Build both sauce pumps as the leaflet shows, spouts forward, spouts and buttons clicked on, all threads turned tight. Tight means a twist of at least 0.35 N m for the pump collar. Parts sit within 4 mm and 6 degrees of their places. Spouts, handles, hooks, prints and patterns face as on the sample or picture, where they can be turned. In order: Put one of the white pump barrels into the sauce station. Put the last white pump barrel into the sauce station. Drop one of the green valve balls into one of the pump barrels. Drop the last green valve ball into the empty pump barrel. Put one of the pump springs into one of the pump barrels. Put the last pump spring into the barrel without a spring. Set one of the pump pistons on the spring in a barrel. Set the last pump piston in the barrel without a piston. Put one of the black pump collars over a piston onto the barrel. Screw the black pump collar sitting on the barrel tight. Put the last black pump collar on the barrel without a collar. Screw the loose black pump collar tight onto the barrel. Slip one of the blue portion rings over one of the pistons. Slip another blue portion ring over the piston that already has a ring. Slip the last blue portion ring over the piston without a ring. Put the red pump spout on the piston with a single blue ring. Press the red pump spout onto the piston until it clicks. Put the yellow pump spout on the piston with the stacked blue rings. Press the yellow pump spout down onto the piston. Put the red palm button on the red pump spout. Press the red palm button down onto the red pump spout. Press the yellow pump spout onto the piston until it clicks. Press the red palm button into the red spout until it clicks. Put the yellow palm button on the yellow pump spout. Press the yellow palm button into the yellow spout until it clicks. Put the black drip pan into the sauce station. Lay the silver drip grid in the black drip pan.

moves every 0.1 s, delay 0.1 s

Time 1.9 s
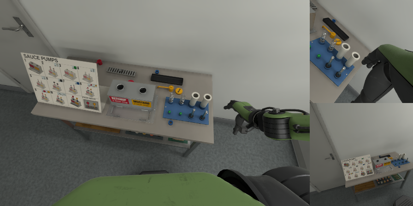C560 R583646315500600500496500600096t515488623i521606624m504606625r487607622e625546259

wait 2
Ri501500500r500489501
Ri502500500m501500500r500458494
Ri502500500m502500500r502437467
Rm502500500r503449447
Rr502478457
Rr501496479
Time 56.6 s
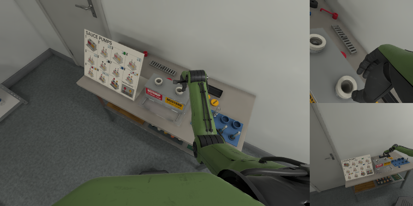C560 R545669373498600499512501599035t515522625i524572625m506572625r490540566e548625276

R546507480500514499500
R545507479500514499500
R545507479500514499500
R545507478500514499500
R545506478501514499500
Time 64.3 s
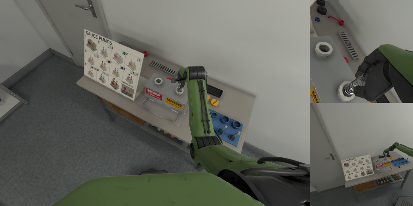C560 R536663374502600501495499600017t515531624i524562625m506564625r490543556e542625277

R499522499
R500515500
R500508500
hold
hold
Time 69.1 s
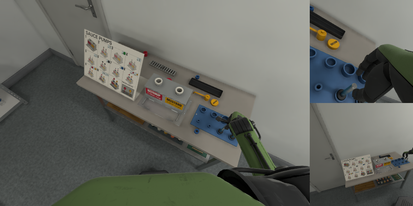C560 R597684324501600500563500577026t515526624i524568626m506567626r490540566e587620232

R500516500500497500500t500501500i500498500m500499500r500499500
R500512500500498500500r500499500
R500506500500499500500r500500501
hold
hold
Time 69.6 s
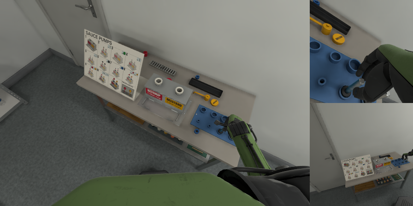C560 R597691323500600500560500580023t515528624i524567626m506566625r490540566e585621232

Rt500504500i500494500m500496500
Rt500505500m500495500r500500499
Rt500505500i500493500m500495500
Rt500505500i500495500m500495500
Rt500501500i500498500m500499500
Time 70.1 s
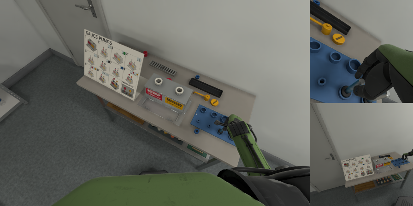C560 R597691324500600500560500580011t515533624i524559626m506560626r490540566e585621232

Rt501508498i499495498m500496498r500500499
Rt501512496i499494497m500494497r500500497
Rt501513496i499493497m500493497
Rt501513495i499492497m500493497r500500497
Rt501514495m500493497r500500497
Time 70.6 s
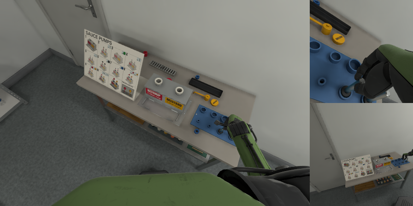C560 R597691323500600500560500580005t515536624i524556625m506558625r490540563e585621232

hold
Rt501511497i498494499m499494498r500500497
R499498500t500508497i498496499m499495498
R499490500500502500500t500507498r500501497
R499481501500504500500t500506498i499497499m500497499
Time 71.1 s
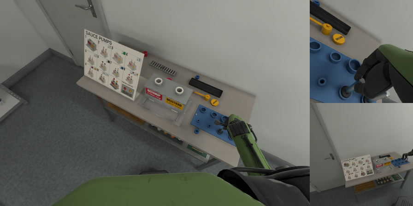C560 R597689324500600500561500579005t515536624i523556625m506558625r490540558e585621232

R492475506500502500500t501505498
R482472512500498500500r500501499
R472471520500494499500r500502499
R465474525500490499500t500508498m500496498
R462476528500488499500t500510497i499495498m500495498
